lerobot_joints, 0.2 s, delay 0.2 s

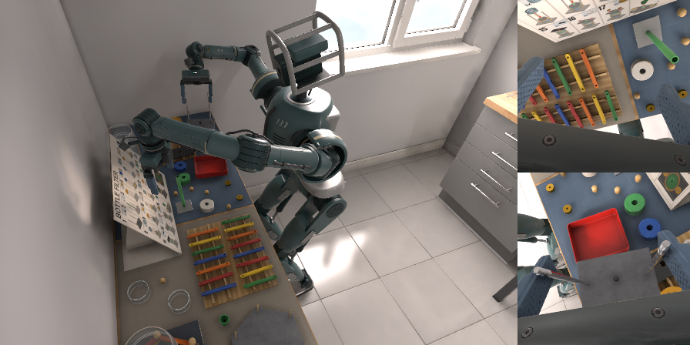R joints 62 95 -41 114 -43 79 -52, 351 -309 275, 17 69 -71, 97 -24 0, 99. L joints 123 17 -115 66 -56 91 13, 541 109 269, 0 0 -100, -50 -87 0, 110. Torso joints 332. Base. Camera 496 884 979, -24 -68 -69, -95 32 2
{"right_j1.pos": 61.9, "right_j2.pos": 95.4, "right_j3.pos": -41.4, "right_j4.pos": 114.4, "right_j5.pos": -43.2, "right_j6.pos": 79.5, "right_j7.pos": -52.0, "right_grip.pos": 90, "left_j1.pos": 122.5, "left_j2.pos": 16.6, "left_j3.pos": -115.0, "left_j4.pos": 66.0, "left_j5.pos": -55.8, "left_j6.pos": 90.7, "left_j7.pos": 12.6, "left_grip.pos": 100, "t1.pos": 332.0, "forward.pos": 0.0, "left.pos": 0.0, "turn_left.pos": 0.0}

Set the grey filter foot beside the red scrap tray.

{"right_j1.pos": 58.0, "right_j2.pos": 99.2, "right_j3.pos": -52.3, "right_j4.pos": 121.5, "right_j5.pos": -41.5, "right_j6.pos": 73.8, "right_j7.pos": -69.1, "right_grip.pos": 81, "left_j1.pos": 122.6, "left_j2.pos": 16.6, "left_j3.pos": -115.0, "left_j4.pos": 66.0, "left_j5.pos": -55.8, "left_j6.pos": 90.7, "left_j7.pos": 12.6, "left_grip.pos": 100, "t1.pos": 331.7, "forward.pos": 0.0, "left.pos": 0.0, "turn_left.pos": 0.0}
